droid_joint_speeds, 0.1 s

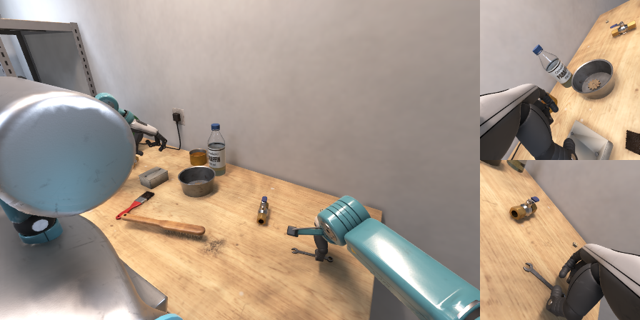R joints 117 67 -104 120 -112 58 -135, 534 -265 28, 0 0 -100, 97 26 0, 8, tips 17 30 107, 18 64 108, 6 44 74. L joints 111 75 -77 98 95 -73 0, 546 384 137, 0 0 -100, -91 42 0, 36, tips 15 -12 112, 15 -82 113, 6 -44 74. Torso joints 195. Camera 75 -318 501, 75 48 -45, 54 -84 0

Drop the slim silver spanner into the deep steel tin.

[-0.17, -0.07, -0.05, -0.01, -0.23, -0.11, 0.16, 0.91, 0.000, 0.000, 0.000, 0.000, 0.000, 0.000, 0.000, 0.000, 0.000, 0.00, 0.00, 0.00, 0.00, 0.00, 0.00, 0.00, 0.63, 0.000, 0.000, 0.000, 0.000, 0.000, 0.000, 0.000, 0.000, 0.000, 0.000]
